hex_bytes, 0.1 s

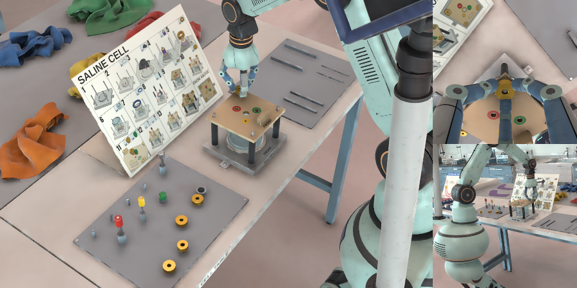R 58 971 1198, 1 100 1, 94 0 -35, 23, tips 0 -19 146, 17 10 146, -16 11 146. Base. Camera 1100, 0 70 71, 100 1 0

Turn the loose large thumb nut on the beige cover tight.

800800800800800800F16800800800800800800800800800800800800
